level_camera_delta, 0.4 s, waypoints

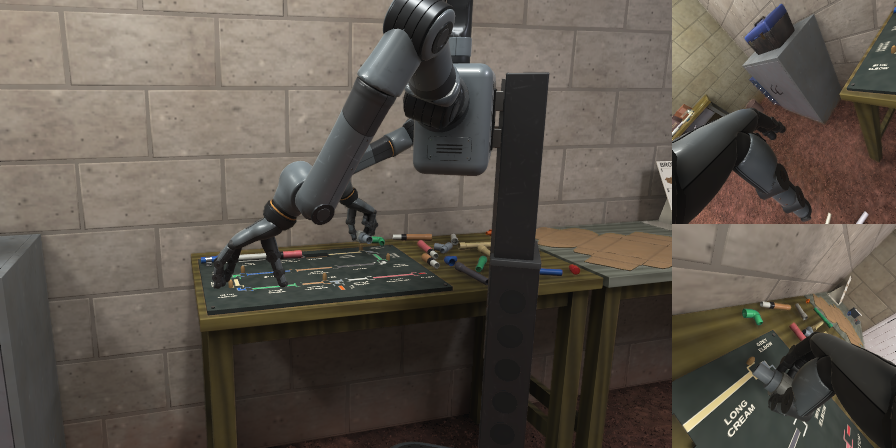R 83 458 1807, 2 100 0, 84 -1 55, 31, tips 17 21 124, 25 69 125, 6 68 125, -14 43 56. L -163 362 1067, 0 100 -1, 99 0 -15, 96, tips 17 13 122, 29 -106 123, 6 -107 125, -18 -107 121. Base. Camera 543, 0 23 97, 100 0 0

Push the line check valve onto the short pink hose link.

R446500500500443500486t504533489i499483494m500483494r500500500 L500500500 B500500500
